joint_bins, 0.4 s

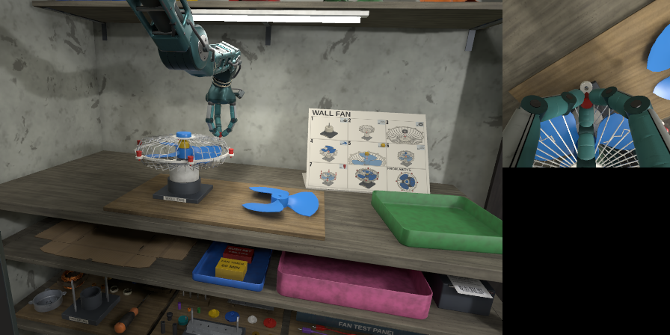R joints -42 47 51 23 -64 142, 494 428 191, 0 0 -100, -25 -97 0, 8, tips 0 -12 152, 11 6 152, -11 7 152. Torso joints 836. Base. Camera 15 -513 370, 52 81 -27, 85 -53 5

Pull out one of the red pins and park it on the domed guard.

127 124 144 125 118 134 19 128 128 128 128 128 128 128 128 128 128 128 128 128
